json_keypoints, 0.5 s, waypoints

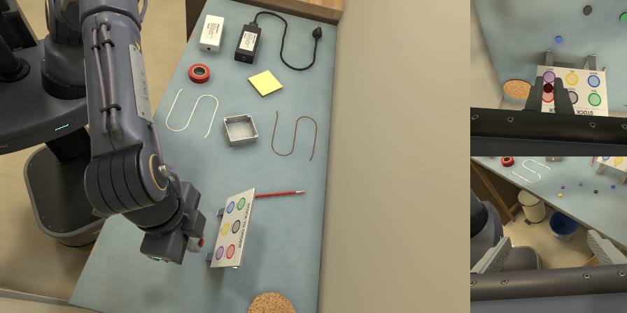R 377 -59 202, 0 77 -64, 100 -1 -1, 110. L 653 219 131, 22 26 -94, -75 66 0, 14. Camera 769 166 656, -38 33 -86, 50 86 11
{"right": {"points": [376.8, -151.2, 279.0, 311.9, -58.3, 203.0, 441.9, -59.8, 201.4]}, "left": {"points": [626.4, 188.1, 243.4, 640.5, 230.2, 130.6, 666.1, 207.5, 130.5]}}

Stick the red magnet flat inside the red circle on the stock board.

{"right": {"points": [376.0, -150.6, 279.3, 311.2, -57.7, 203.2, 441.2, -59.2, 201.8]}, "left": {"points": [633.5, 193.8, 238.3, 651.0, 236.2, 126.4, 673.5, 215.3, 126.2]}}
